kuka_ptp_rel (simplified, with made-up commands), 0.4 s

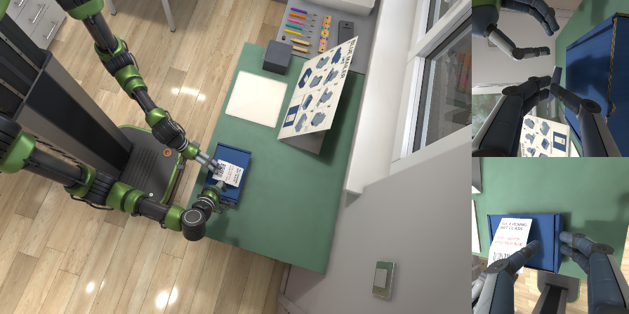R joints 4 12 92 58 -94 86, 586 -118 890, 25 30 -92, 11 -95 -28, 30, tips 0 -24 146, 12 23 147, -12 23 147. L joints -38 -11 105 -18 -58 25, 529 -26 891, 95 -28 -17, -15 9 -98, 0, tips 0 6 144, 12 -6 146, -12 -6 146. Torso joints 644. Base. Camera 646 -285 1995, -5 28 -96, 96 29 3

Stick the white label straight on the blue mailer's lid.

R: PTP_REL {A1 -10.81, A2 6.84, A3 -8.71, A4 -12.61, A5 3.30, A6 13.23}
R: GRIP(29.7)
L: PTP_REL {A1 2.29, A2 1.85, A3 -1.00, A4 10.17, A5 -5.07, A6 -0.53}
